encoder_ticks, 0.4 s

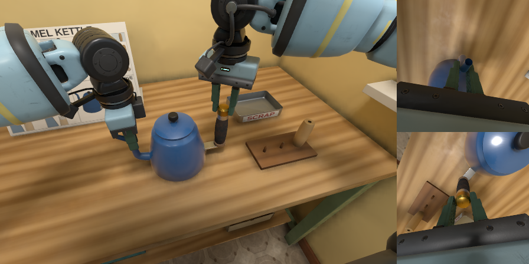R joints 137 34 -93 92 -77 95 -85, 543 -167 962, -1 0 -100, 60 80 0, 28. L joints 129 18 -91 86 96 -92 -19, 545 57 900, -1 0 -100, 100 7 -1, 14. Torso joints 328. Camera 218 -20 1231, 68 -18 -71, -25 -97 0
3612,2434,994,3097,1174,3134,1086,28,3515,2257,1012,3022,3145,1004,1833,14,328

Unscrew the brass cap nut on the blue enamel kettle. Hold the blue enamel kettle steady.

3595,2436,1021,3099,1155,3146,504,0,3516,2258,1013,3022,3145,1003,1831,9,327
